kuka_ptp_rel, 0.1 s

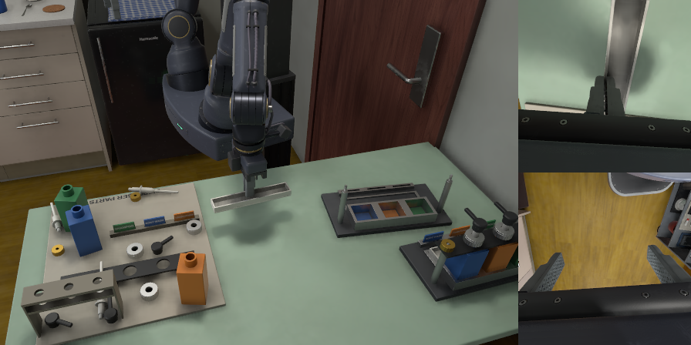R joints 20 -22 18 115 -13 86 -2, 251 -279 305, 0 0 -100, 0 100 0, 110. L joints 64 0 -5 126 -11 36 -70, 151 476 86, 1 0 -100, 14 99 0, 2. Torso joints 532. Base. Camera 510 1196 775, -37 -69 -62, -88 47 1

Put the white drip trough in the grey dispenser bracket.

L: PTP_REL {A1 2.60, A2 0.08, A3 -3.13, A4 -0.97, A5 4.00, A6 0.48, A7 -9.33}
L: GRIP(0.0)
